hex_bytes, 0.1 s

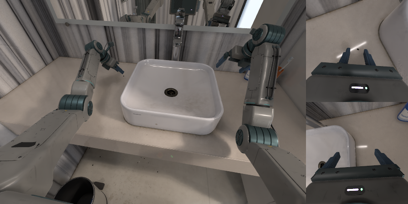R 377 358 600, -10 87 48, 98 18 -13, 110. L -216 484 774, 43 84 34, 72 -10 -68, 42. Head 10 45. Camera 1350, 0 70 71, 100 0 0

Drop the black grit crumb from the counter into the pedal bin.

80080080080080080000080B80E8138657C87479E0800800
